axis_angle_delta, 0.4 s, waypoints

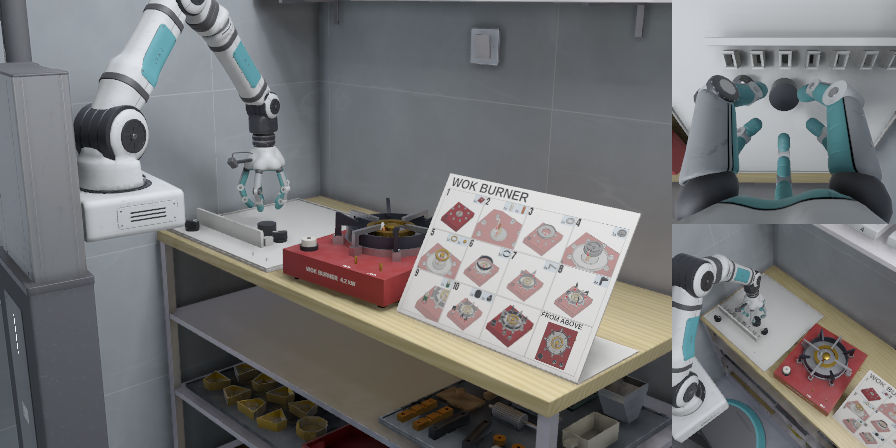R 530 238 96, 0 0 -100, 73 69 0, 64, tips 0 -44 147, 36 -12 147, 23 31 147, -23 31 147, -36 -12 147. Base. Camera -443 -1584 626, 53 80 -28, 84 -55 -1

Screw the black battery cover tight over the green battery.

position: 0.0 0.1 -2.3; rotation: 0.18 -0.10 0.98 2.0; gripper: 5.8; thumb: 0.0 0.5 0.0; index: -0.2 0.0 0.0; middle: -0.1 -0.1 0.0; ring: 0.1 -0.1 0.0; little: 0.1 0.0 0.0
base: 0.0 0.0 0.0
